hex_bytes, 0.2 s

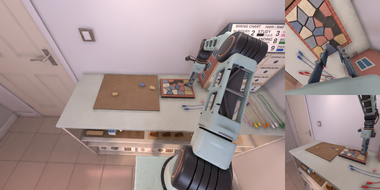R 358 629 625, -2 100 -1, 35 2 94, 39. Base. Camera 707, 0 78 62, 100 0 0

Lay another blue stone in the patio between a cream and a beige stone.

8097FD809800800800C16800807800
